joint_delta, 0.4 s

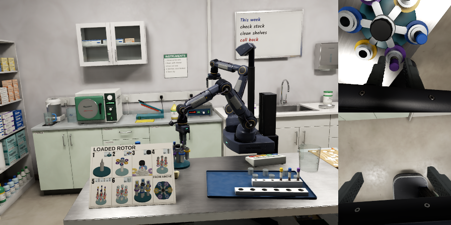R joints 43 -25 3 87 -25 92 41, 171 -494 422, 1 -28 -96, -100 -4 0, 110. L joints 3 35 -12 76 -14 65 19, 539 344 141, 0 0 -100, 45 -89 0, 30. Torso joints 589. Base. Camera 662 2105 690, -2 -98 -19, -100 3 -4

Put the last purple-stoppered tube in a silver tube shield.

R500499499500500500499500 L493483500485500532498500 B500500500
